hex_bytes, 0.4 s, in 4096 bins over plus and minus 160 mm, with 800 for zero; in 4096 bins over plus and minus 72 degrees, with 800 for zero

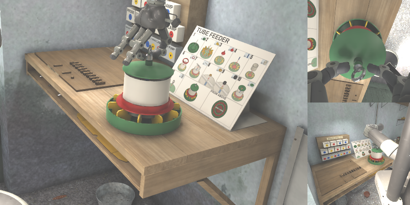R 20 369 1221, -3 100 0, -72 -2 -70, 39, tips 0 -32 158, 30 125 157, 0 30 160, -30 125 157. Camera 1433, 4 40 92, 100 -10 0

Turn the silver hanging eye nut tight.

8117FC7FC7FA82624BBED800800800800800800800800800800800800
